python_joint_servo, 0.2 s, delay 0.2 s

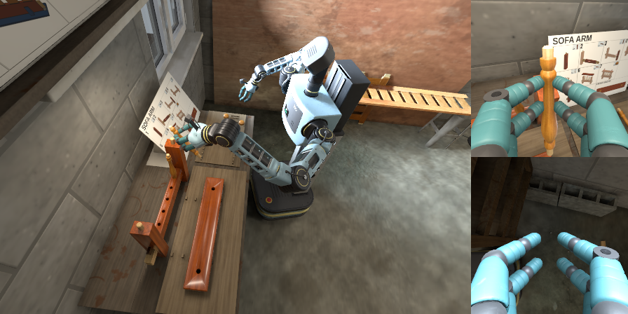R joints 84 139 -109 142 -109 46 -83, 270 -439 741, 45 0 -89, 0 -100 0, 19, tips 18 -18 131, 19 18 131, -19 17 131, -19 -17 131. L joints 95 49 -57 77 -88 70 -90, 649 229 1118, 68 -49 -54, -53 -84 11, 7, tips 19 10 130, 19 -13 130, -19 -14 131, -19 13 130. Torso joints 540. Base. Camera 573 805 1742, -14 -59 -80, -99 16 5
right.servo_j([1.468, 2.423, -1.909, 2.480, -1.903, 0.801, -1.454])
right.gripper.move(0.019)
right.move_thumb(0.018, -0.018, 0.131)
right.move_index(0.019, 0.018, 0.131)
right.move_middle(-0.019, 0.017, 0.131)
right.move_ring(-0.019, -0.017, 0.131)
left.servo_j([1.659, 0.855, -1.002, 1.349, -1.531, 1.213, -1.570])
left.gripper.move(0.007)
left.move_thumb(0.019, 0.010, 0.130)
left.move_index(0.019, -0.013, 0.130)
left.move_middle(-0.019, -0.014, 0.131)
left.move_ring(-0.019, 0.013, 0.130)
torso.move(0.540)
base.move(0.000, 0.000, 0.000)

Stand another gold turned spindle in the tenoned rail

right.servo_j([1.468, 2.423, -1.909, 2.480, -1.905, 0.802, -1.452])
right.move_thumb(0.018, -0.018, 0.132)
right.move_ring(-0.019, -0.018, 0.131)
left.servo_j([1.368, 0.900, -0.773, 1.185, -1.271, 0.828, -2.137])
left.gripper.move(0.000)
left.move_thumb(0.019, -0.005, 0.123)
left.move_index(0.019, 0.009, 0.119)
left.move_middle(-0.019, 0.010, 0.119)
left.move_ring(-0.019, -0.010, 0.119)
